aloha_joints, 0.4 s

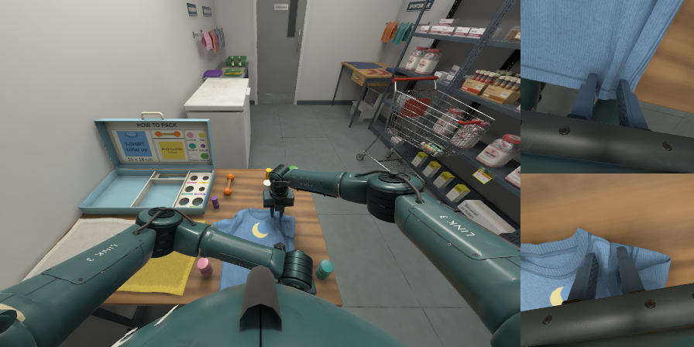R joints 71 10 -102 57 -98 67 47, 528 -66 14, 0 -1 -100, 6 -100 1, 25. L joints 56 1 -104 99 -127 83 108, 246 -75 15, 1 -1 -100, 5 -100 1, 25. Torso joints 473. Base. Head 0 42. Camera 112 0 608, 74 0 -67, 0 -100 0
[0.979, 0.021, -1.819, 1.733, -2.209, 1.445, 1.881, 0.23, 1.235, 0.174, -1.788, 0.989, -1.712, 1.174, 0.824, 0.23, 0.473, 0.000, 0.000, 0.000, 0.002, 0.732]

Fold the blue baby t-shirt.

[0.976, 0.021, -1.827, 1.727, -2.213, 1.445, 1.880, 0.15, 1.227, 0.169, -1.790, 0.972, -1.709, 1.174, 0.817, 0.17, 0.473, 0.000, 0.000, 0.000, 0.002, 0.732]
